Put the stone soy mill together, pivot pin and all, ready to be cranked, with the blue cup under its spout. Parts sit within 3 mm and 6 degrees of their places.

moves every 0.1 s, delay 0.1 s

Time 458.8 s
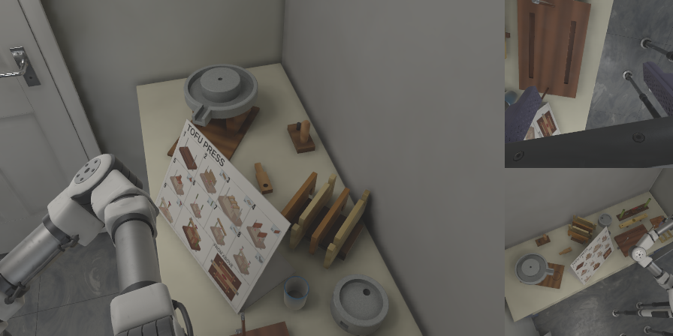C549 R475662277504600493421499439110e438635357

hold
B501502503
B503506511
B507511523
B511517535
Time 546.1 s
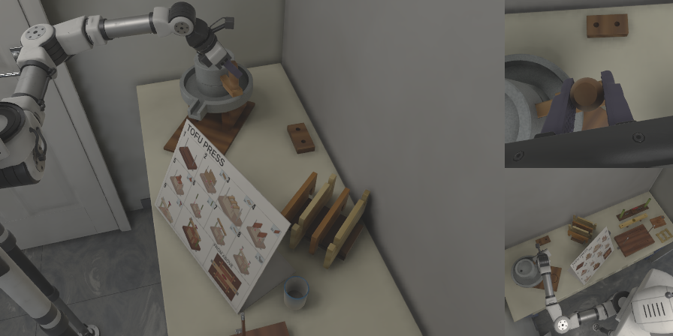C549 R488687505555582516538492408028e366651488

R503515493516500509500
R502512495507500504500
R501507498496500499500
R499498502487500494500
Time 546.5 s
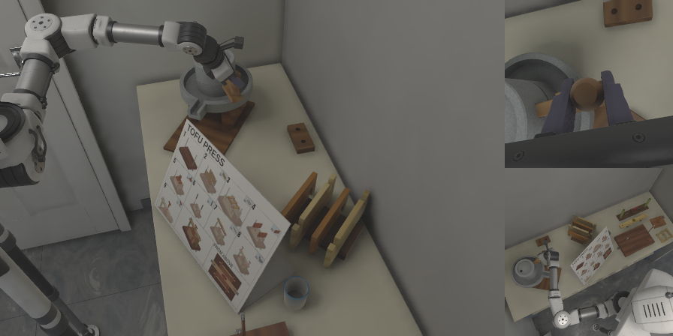C549 R489693503547582534538516409028e371644487

R498490505483500492500
R497485507482500490500
R496485508484500491500
R497488507493500496500
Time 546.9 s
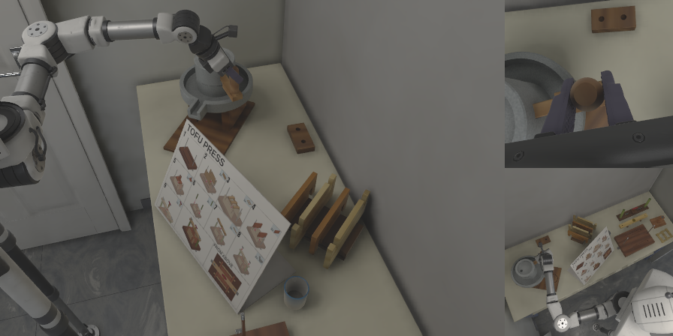C549 R488690505555582517538494408028e367651488

R499493504503500501500
R501502498512500506500
R502510494516500508500
R503515493518500509500
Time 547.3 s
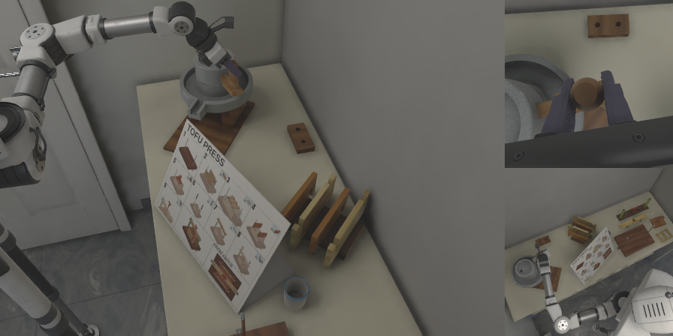C549 R488687506555582516538493408028e366650488

R503515493516500509500
R502511495507500504500e508492498
R500506498496500499500e498503500
R498499502487500494500
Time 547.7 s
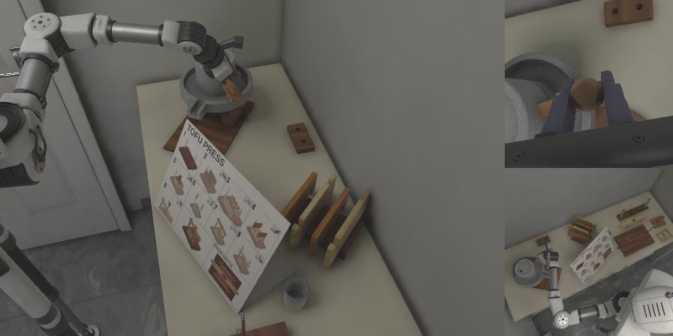C549 R489692503547582533538516409028e371644487

R498491505483500492500
R497485507482500491500
R496484508484500491500
R497488507493500496500
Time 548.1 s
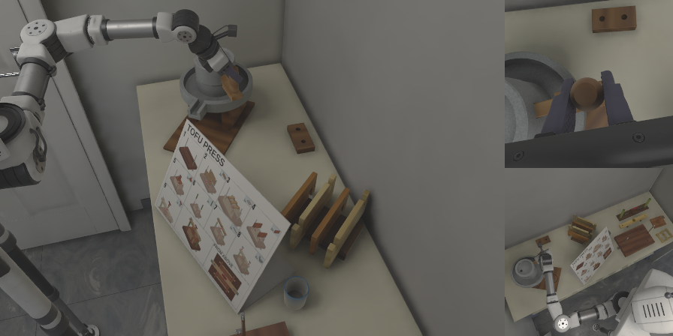C549 R488690505555582517538493408028e366650488

R498493504503500501500
R501502498512500506500
R503510494517500508500
R503515492518500509500
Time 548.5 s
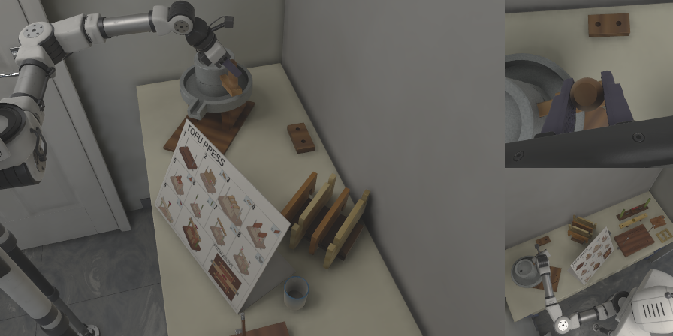C549 R487687506555582516538492408028e366649488

R503515493516500508500
R502511495507500504500
R501506498496500499500
R499499502487500495500
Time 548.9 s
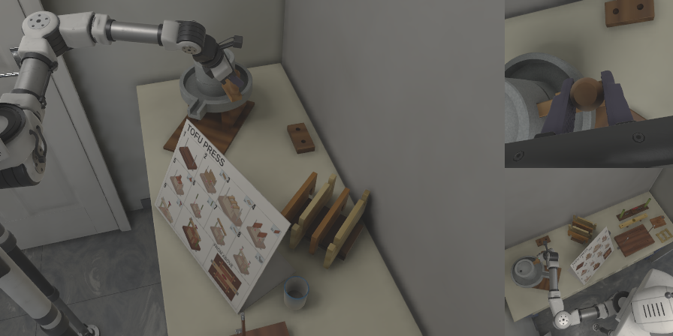C549 R489692504547582533538516409028e371643486

R497492505483500492500
R497487507484500491500
R496487507488500493500
R499495502499500500500
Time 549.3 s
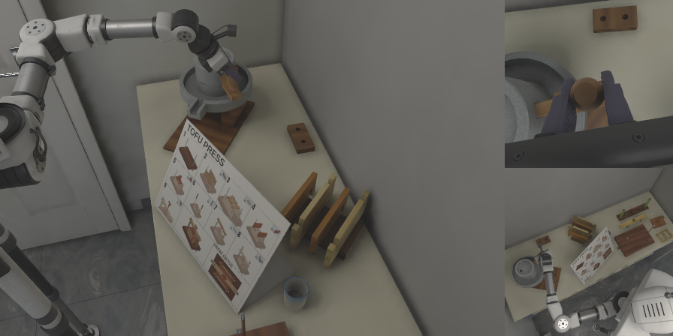C549 R487690506555582517538494408028e366649488

R501503498510500505500
R502504496511500505500
hold
R500500501500500500500
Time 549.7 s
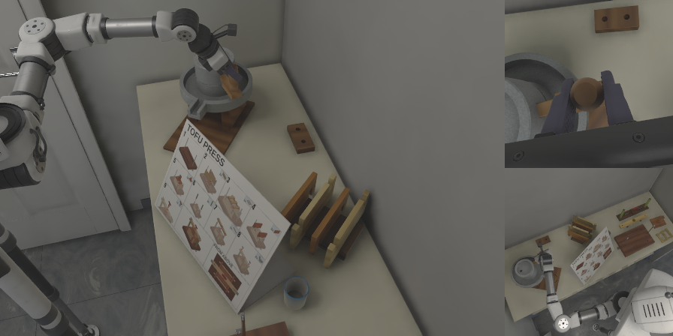C549 R488690505553582522538500407028e367647487

hold
hold
R500504499506500503500
R501507498511500506500
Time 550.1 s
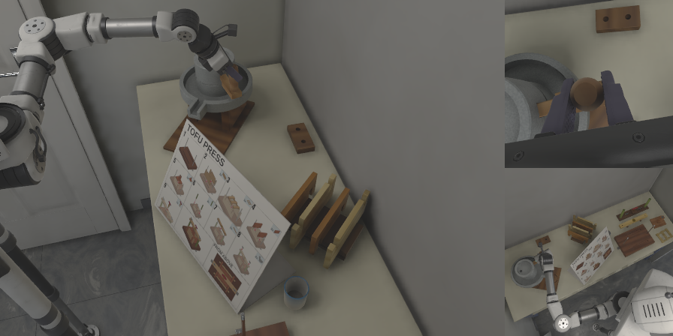C549 R488689506553582522538500408028e367647487

R501508497513500507500
R501507497509500505500
R501507498501500501500
R501507499492500496500
